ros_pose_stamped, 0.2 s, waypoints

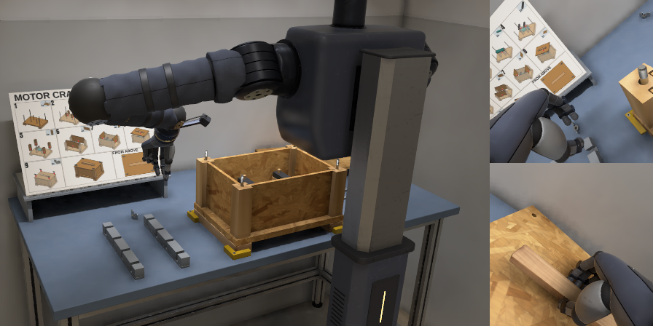R 669 -399 57, 0 0 -100, 100 -8 0, 24, tips 18 27 124, 21 66 126, 3 65 125, -12 64 122, -27 63 109. L 441 281 161, -1 0 -100, -100 2 1, 27, tips 15 -26 125, 23 -68 125, 6 -68 126, -10 -40 66, -22 -39 60. Base. Camera -920 802 737, 81 -47 -35, -48 -87 4
right_pose: {position: {x: 0.6686, y: -0.3992, z: 0.0574}, orientation: {x: -0.735, y: -0.678, z: 0.000, w: 0.002}}
right_gripper: {position: 0.0237}
right_thumb: {thumb_x: 0.0176, thumb_y: 0.0272, thumb_z: 0.1241}
right_index: {index_x: 0.0211, index_y: 0.0663, index_z: 0.1257}
right_middle: {middle_x: 0.0034, middle_y: 0.0654, middle_z: 0.1251}
right_ring: {ring_x: -0.0123, ring_y: 0.0643, ring_z: 0.1215}
right_little: {little_x: -0.0273, little_y: 0.0625, little_z: 0.1086}
left_pose: {position: {x: 0.4412, y: 0.2811, z: 0.1614}, orientation: {x: 0.700, y: -0.714, z: -0.004, w: 0.001}}
left_gripper: {position: 0.0273}
left_thumb: {thumb_x: 0.0145, thumb_y: -0.0257, thumb_z: 0.1248}
left_index: {index_x: 0.0233, index_y: -0.0683, index_z: 0.1253}
left_middle: {middle_x: 0.0058, middle_y: -0.0676, middle_z: 0.1257}
left_ring: {ring_x: -0.0098, ring_y: -0.0402, ring_z: 0.0665}
left_little: {little_x: -0.0217, little_y: -0.0394, little_z: 0.0600}
base: {forward: 0.0000, left: 0.0000, turn_left: 0.000}

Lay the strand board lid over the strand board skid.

right_pose: {position: {x: 0.6597, y: -0.3984, z: 0.0782}, orientation: {x: -0.735, y: -0.678, z: -0.001, w: 0.003}}
right_gripper: {position: 0.0090}
right_thumb: {thumb_x: 0.0193, thumb_y: 0.0614, thumb_z: 0.1094}
right_index: {index_x: 0.0202, index_y: 0.0446, index_z: 0.1182}
right_middle: {middle_x: 0.0040, middle_y: 0.0551, middle_z: 0.1211}
right_ring: {ring_x: -0.0119, ring_y: 0.0601, ring_z: 0.1202}
right_little: {little_x: -0.0272, little_y: 0.0620, little_z: 0.1085}
left_pose: {position: {x: 0.4403, y: 0.2819, z: 0.1615}, orientation: {x: 0.700, y: -0.714, z: -0.003, w: 0.000}}
left_gripper: {position: 0.0274}
left_thumb: {thumb_x: 0.0144, thumb_y: -0.0258, thumb_z: 0.1248}
left_ring: {ring_x: -0.0099, ring_y: -0.0400, ring_z: 0.0662}
left_little: {little_x: -0.0215, little_y: -0.0394, little_z: 0.0601}
base: {forward: 0.0002, left: 0.0000, turn_left: 0.000}
